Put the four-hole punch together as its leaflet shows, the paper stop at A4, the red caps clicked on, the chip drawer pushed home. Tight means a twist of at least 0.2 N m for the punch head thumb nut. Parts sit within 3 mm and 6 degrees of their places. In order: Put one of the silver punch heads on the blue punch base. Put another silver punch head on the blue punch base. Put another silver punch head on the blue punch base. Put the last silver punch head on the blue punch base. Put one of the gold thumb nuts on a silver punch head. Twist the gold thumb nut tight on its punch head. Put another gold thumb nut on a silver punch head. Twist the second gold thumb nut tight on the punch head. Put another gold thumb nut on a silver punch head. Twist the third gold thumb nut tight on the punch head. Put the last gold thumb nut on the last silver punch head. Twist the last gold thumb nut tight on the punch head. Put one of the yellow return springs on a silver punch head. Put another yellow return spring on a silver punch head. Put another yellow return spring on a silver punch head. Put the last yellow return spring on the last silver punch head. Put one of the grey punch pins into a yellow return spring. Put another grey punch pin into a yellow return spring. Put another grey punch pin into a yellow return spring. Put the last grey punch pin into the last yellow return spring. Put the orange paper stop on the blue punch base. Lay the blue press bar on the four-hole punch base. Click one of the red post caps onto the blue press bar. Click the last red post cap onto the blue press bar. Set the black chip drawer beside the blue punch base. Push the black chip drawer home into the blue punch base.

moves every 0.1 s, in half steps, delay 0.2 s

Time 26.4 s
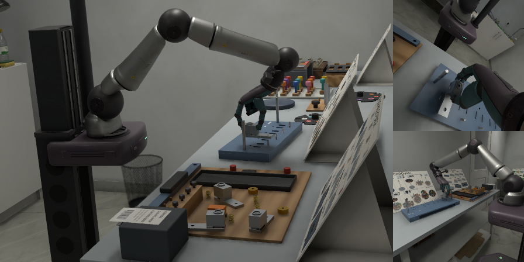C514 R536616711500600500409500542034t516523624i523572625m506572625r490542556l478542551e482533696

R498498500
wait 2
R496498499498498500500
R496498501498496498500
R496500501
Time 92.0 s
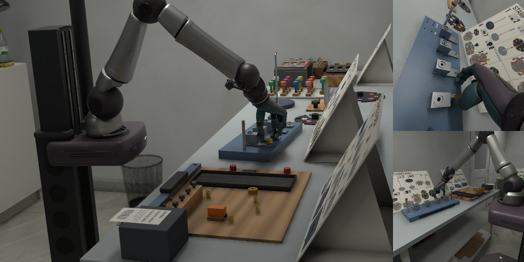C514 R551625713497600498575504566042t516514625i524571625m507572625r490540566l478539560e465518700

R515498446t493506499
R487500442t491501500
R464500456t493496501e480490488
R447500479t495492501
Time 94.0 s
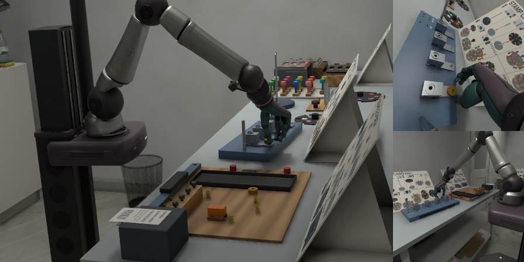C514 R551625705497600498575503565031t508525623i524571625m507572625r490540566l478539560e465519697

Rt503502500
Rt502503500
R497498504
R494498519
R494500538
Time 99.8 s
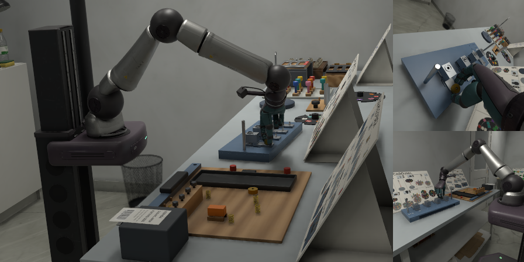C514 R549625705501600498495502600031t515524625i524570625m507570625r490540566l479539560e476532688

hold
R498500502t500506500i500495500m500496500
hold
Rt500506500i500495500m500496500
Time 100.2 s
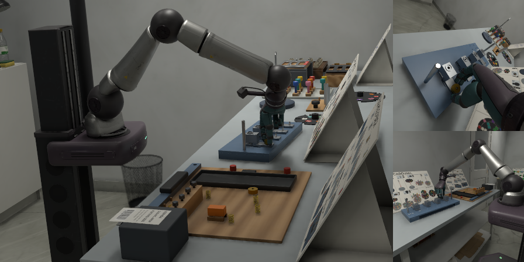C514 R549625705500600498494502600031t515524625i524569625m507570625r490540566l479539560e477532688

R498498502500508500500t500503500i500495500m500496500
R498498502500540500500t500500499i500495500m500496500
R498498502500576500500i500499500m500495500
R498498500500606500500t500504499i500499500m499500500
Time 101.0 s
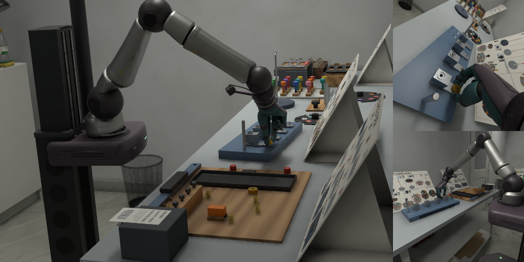C514 R548626705499600498551502586018t513530624i524562626m506562625r490540565l479539559e468524691

R498498500500614498500r500500497l501501498
R498496502500582498500l501500498
Rt509529488r500500497l500500498
Rt510529489l500500498
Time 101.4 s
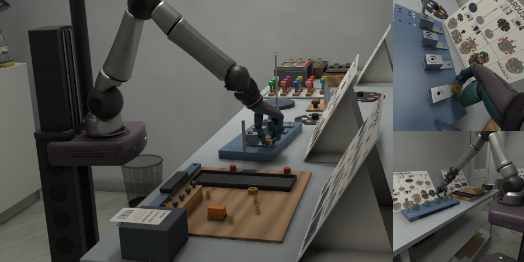C514 R548626705498600500594502535016t512531624i524562625m507562625r490540562l479540556e460515701

R500498500500504500500
Rr500501497l500501498
hold
hold
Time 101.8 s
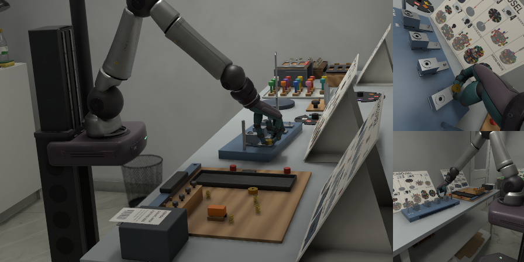C514 R548626705498600500597501523016t512531624i524562625m507562625r490540559l479540554e459514706

Rt506515495i499492497m499493497r500500501
Rt500501500i500500501m500499500l500500501
Rt500498500i500502500m500502500
Rt500497500i499504500m500504500
Rt502494500i500507500m500507500r500500502l500500501
Rt503495500i500506500r500500504l501498503
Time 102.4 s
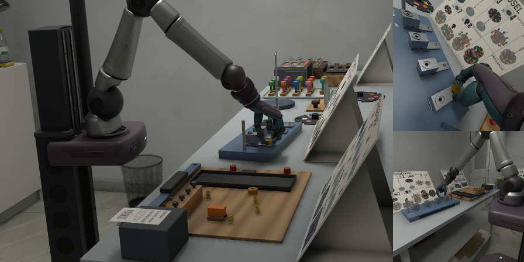C514 R549626705498600500597502523020t511528624i524563626m507564625r490540558l478541553e459514706

Rt503497500i500503500m500503500
R498498500t502500500r500500504l501499503
R498498500500482500500r499500503l500500502
R498500500500448500500t501501500l500500502
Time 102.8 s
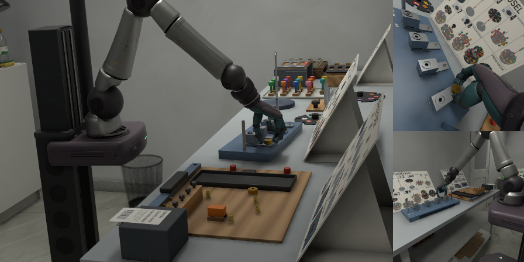C514 R549626706498600500597502523031t514523624i524569626m507570625r491540562l479539556e459514706

R498500500500414500500r500500502l500500502e521528437
R498500498500396500500
R498498500500390500500l500500501
R496498499500388500500
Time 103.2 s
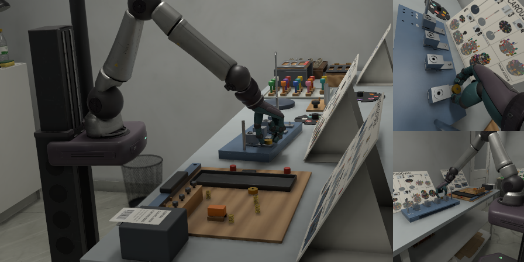C514 R549626706498600499586502551030t515524624i524569626m507570625r490540565l479539559e461516701

R496498499502408500500
R496498497502442500500
hold
hold
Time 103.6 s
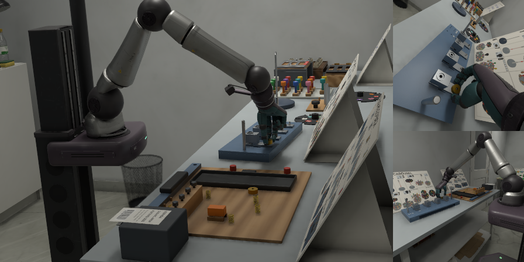C514 R549626706499600498543502590030t515524624i524569626m507570625r490540566l479539559e468523692

hold
hold
Rt500504500i500494500m500496500
hold
Rt500504500i500494500m500496500
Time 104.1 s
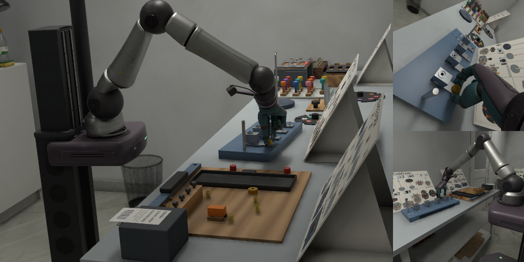C514 R548625705499600499537502593030t515524624i524569626m507569625r490540566l479539559e469525690

Rt500504500i500494500m500495500
Rt500499500i500498500
Ri500499499m500495500
Rt501506498i499495498m500498499
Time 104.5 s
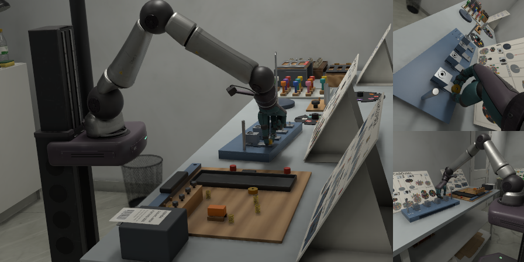C514 R548625706499600499537502593021t515528625i524563626m507564625r490540566l479539559e469525690

Rt502518495i498489497m499494497r500500498l500501498
Rt502523493i498487496m499491495r500500497l501500497
Rm499491496l501501497
R498498500500520498500r500500497l501501498
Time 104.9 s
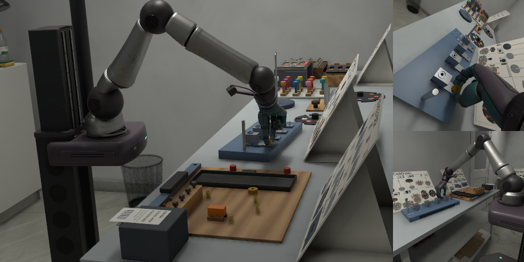C514 R548626706499600499537502593018t515529624i524561626m506562625r490540565l478539558e469525690

R500498500500554498500i497487496r500500497l500500498
R500498500498586500500t503522493l500500498
R498498500500604500500r500500497l500500498
R498498498500610500500t507524492i498487495m500490496l500501498
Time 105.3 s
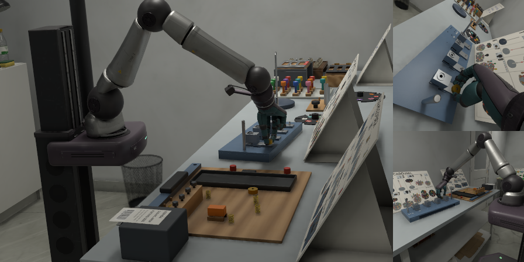C514 R548626706499600499551501586017t512529624i524560626m506561624r490540561l479540555e468524691

R498498498500612500500t509527490i497486494m500489495r500501497l500501498
R498498498498592500500t511529489i497486494m499487494l500501498
R498498498498558498500t512529489
Rm499485493r499501499l500501499
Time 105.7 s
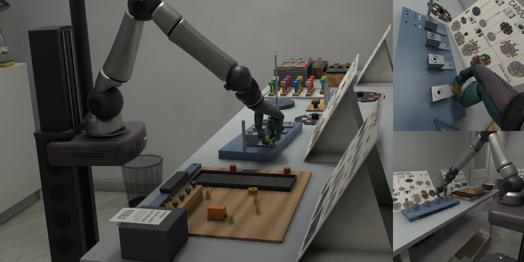C514 R548626706497600500592502540016t509530623i524558625m507563625r490541558l479541552e461516700

Rt511528489i497489496m499484493
hold
Rt512528489r500501499
Rt509521493i498491497m500488495
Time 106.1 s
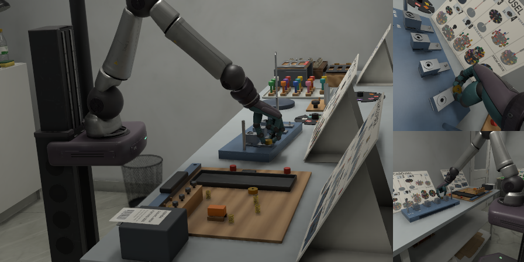C514 R548626706499600500597501523015t510530623i524557625m506563625r490542557l478542551e459514706

Rt503507499i500497499m500496499
Rt499499500i500501500m500501500r500499500
Rt499497500i500503500m500503500
Rt500496500i500505500m500505500
Rt502495500i500510500m500506500r500498503l501498502
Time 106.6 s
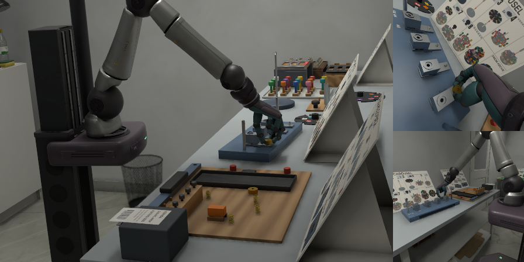C514 R548625706499600500597501523018t511529624i524558625m506564625r490542556l478542551e459514706

Rt503497500i500510499m500503500r500499506l500499503
R498498500500500500500t503499501l501498506
R498498500500494500500t502500500i500501500m500499500r500500503
R500500500500464500500r500500502l500500503
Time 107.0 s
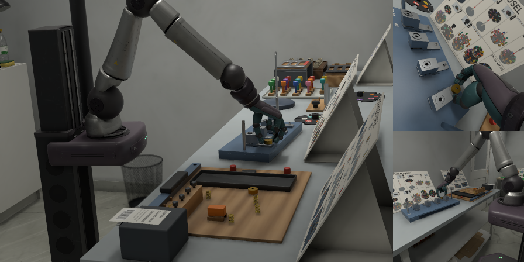C514 R548625705499600500597501523030t512524624i524568625m506570625r490540559l478540553e459514706

R500500500500430500500t501500500r500500502l500500502e519522447
R498500500500404500500r500500502l500500502
R498498500500392500500r500500502
R498498500500390500500r500500502
